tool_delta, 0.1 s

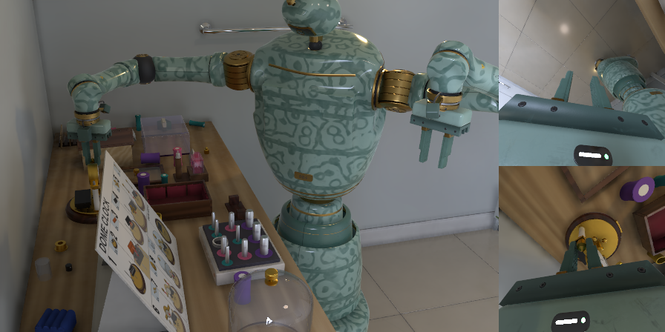R -442 624 1387, 0 100 0, 99 0 -11, 17. L 405 458 1047, -1 100 -1, -70 0 71, 34. Base. Camera 1493, 1 42 91, 100 -1 0

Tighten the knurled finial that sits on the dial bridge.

R500500500500500549483 L500500500 B500500500
